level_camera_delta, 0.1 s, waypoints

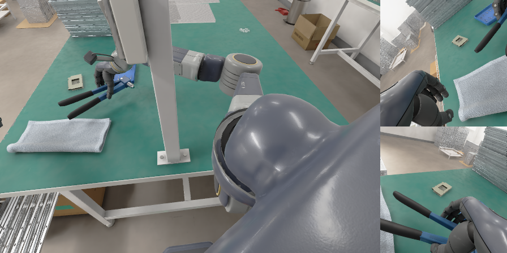R -309 435 540, -31 94 -16, -67 -9 74, 51, tips 16 14 124, 21 80 125, 4 79 125, -13 79 121, -28 85 110. L -548 406 331, -2 100 8, 26 8 -96, 24, tips 15 -27 124, 21 -66 125, 4 -66 125, -12 -67 122, -28 -69 110. Camera 506, 0 76 65, 100 0 0

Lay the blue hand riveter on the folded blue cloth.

R453503448500508500486t502531492i501484498m500491498r499496500l500500500 L498464472491494497499t500500500i500501500m500500500r500501500l500501500
